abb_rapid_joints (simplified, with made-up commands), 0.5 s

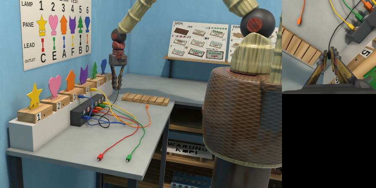R joints 18 43 29 66 0 41 32, 685 -218 98, 0 0 -100, 77 64 0, 12. Torso joints 342. Base. Camera 206 1171 471, 23 -94 -27, -97 -25 6
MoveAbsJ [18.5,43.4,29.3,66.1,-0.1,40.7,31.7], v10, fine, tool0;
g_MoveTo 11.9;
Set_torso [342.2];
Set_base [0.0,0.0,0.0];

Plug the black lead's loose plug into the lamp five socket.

MoveAbsJ [17.8,40.5,28.7,67.4,0.2,42.8,9.7], v80, fine, tool0;
g_MoveTo 0.3;
